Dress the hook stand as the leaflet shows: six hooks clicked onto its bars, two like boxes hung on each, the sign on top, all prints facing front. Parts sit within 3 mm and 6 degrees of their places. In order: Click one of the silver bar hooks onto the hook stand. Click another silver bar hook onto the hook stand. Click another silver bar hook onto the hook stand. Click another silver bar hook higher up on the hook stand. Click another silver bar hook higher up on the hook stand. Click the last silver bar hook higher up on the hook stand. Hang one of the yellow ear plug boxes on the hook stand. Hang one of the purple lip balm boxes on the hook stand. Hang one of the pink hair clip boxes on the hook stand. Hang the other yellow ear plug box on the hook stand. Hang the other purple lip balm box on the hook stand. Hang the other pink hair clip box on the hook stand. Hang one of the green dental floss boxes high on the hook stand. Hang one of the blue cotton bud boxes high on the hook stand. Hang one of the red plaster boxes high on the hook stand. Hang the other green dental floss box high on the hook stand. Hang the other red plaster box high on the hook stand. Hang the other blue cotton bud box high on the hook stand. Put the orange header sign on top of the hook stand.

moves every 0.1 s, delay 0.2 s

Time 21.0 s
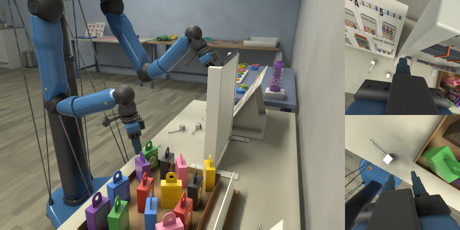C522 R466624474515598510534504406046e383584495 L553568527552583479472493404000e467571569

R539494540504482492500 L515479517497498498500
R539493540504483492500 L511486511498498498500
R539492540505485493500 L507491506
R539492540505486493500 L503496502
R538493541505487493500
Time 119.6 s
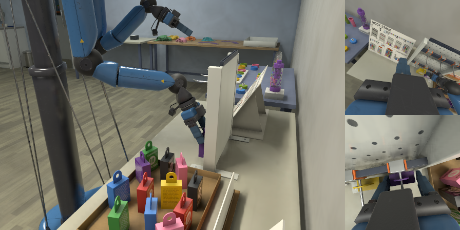C522 R530611468546586479459500409071e426538471 L521523557583554484486493401000e409538579

R501499500
R501499499
R501500499
R500501500500500500511
hold
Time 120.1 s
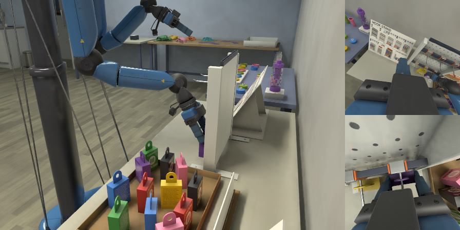C522 R530611468546586479459500409060e427538471 L521523557583554484486493401000e409538579

hold
hold
hold
hold
hold
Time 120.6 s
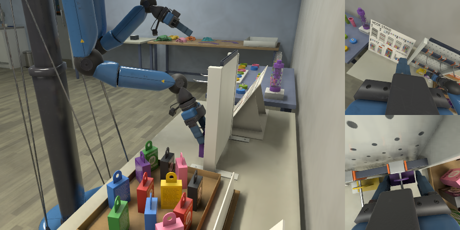C522 R530611468546586479459500409071e427538471 L521523557583554484486493401000e409538579

hold
R494494503
R487487505
R484484506
R486482506502501499460
R490482504505503498460
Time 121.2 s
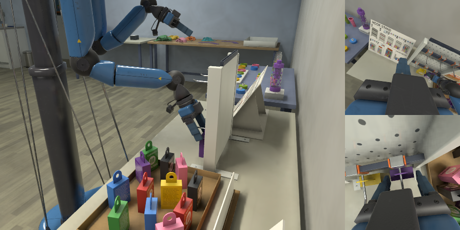C522 R526606470546586479459500409071e421538470 L521523557583554484486493401000e409538579

R495483502507505498460
R497485499508507498500
R497487496508508499500
R496489492507509500474
R496492490506509501500
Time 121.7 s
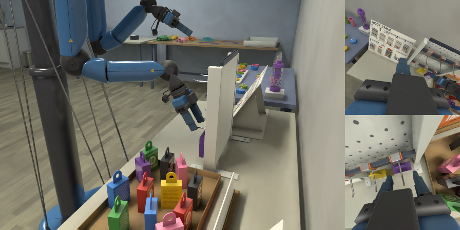C522 R522598470547587486450513415042e415538470 L521523557583554484486493401000e409538579

R495494488505509503500
R494496487505509504500
R494498485504509504500
R494499484504509505500
R492499480505512507500
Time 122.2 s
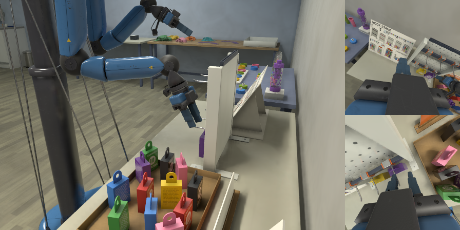C522 R519595463540591487435518426030e415538471 L521523557583554484486493401000e409538579

R489500475506515508500
R486501468507519510500
R485502463508523512500
R484504461509524513500
R485505462509524512500
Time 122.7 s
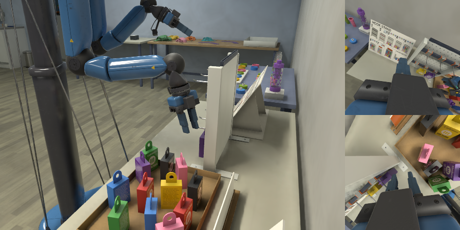C522 R513595450524597489415515449030e420538472 L521523557583554484486493401000e409538579

R487507467507521510500
R489508474506517509500
R492508483504511506500
R496507491502506503500
R498504496500503501500
